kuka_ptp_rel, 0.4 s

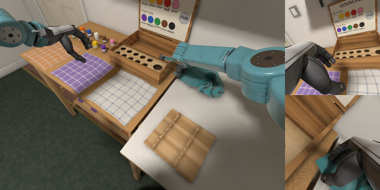R joints 92 10 -117 43 63 -57 89, 709 -204 17, 2 -2 -100, 82 -57 3, 36, tips 15 21 124, 21 72 125, 4 73 125. L joints 83 58 -67 103 70 -49 48, 602 211 222, 12 -43 -89, -98 9 -17, 53, tips 15 -13 124, 21 -81 125, 4 -81 125. Torso joints 253. Base. Head 0 52. Camera 165 0 521, 62 0 -78, 0 -100 0

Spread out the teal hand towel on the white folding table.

R: PTP_REL {A1 -0.01, A2 -0.04, A3 0.03, A4 -0.13, A5 0.01, A6 0.02, A7 -0.08}
R: GRIP(15.3)
R: SET_thumb({thumb_x 0.8, thumb_y 16.4, thumb_z -3.2})
R: SET_index({index_x -0.1, index_y -10.6, index_z -2.2})
R: SET_middle({middle_x 0.0, middle_y -5.5, middle_z -1.2})
L: PTP_REL {A1 0.01, A2 0.07, A3 0.02, A4 0.09, A5 0.00, A6 -0.01, A7 0.03}
L: GRIP(52.8)
